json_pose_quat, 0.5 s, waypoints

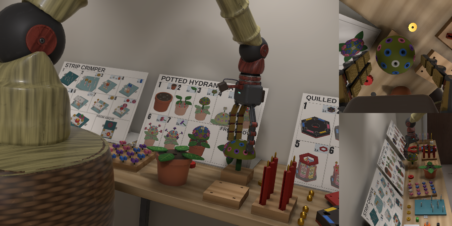R 680 -26 117, -1 0 -100, -50 -87 0, 106. Base. Camera -255 -707 412, 67 72 -19, 74 -66 8
{"arm": {"position": [0.680, -0.026, 0.117], "rotation": [0.000, -0.966, 0.260, 0.003], "gripper": 0.106}, "base": [0.000, 0.000, 0.000]}

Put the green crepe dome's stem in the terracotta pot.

{"arm": {"position": [0.679, -0.026, 0.081], "rotation": [0.000, -0.966, 0.260, 0.002]}}
